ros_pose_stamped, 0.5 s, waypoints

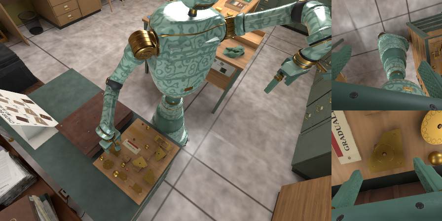R 225 -513 61, 1 0 -100, 50 -87 1, 84. L 444 194 548, 1 0 -100, 0 -100 0, 110. Base. Camera 638 -447 1008, -46 29 -84, 41 91 8
right_pose: {position: {x: 0.2252, y: -0.5128, z: 0.0609}, orientation: {x: 0.966, y: 0.258, z: 0.004, w: 0.003}}
right_gripper: {position: 0.0840}
left_pose: {position: {x: 0.4444, y: 0.1940, z: 0.5475}, orientation: {x: 1.000, y: 0.000, z: 0.003, w: 0.002}}
left_gripper: {position: 0.1100}
base: {forward: 0.0000, left: 0.0000, turn_left: 0.000}

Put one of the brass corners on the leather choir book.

right_pose: {position: {x: 0.2229, y: -0.5127, z: 0.0313}, orientation: {x: 0.967, y: 0.254, z: 0.004, w: 0.002}}
right_gripper: {position: 0.0440}
left_pose: {position: {x: 0.4445, y: 0.1941, z: 0.5469}, orientation: {x: 1.000, y: 0.000, z: 0.000, w: 0.000}}
base: {forward: 0.0001, left: -0.0001, turn_left: 0.000}
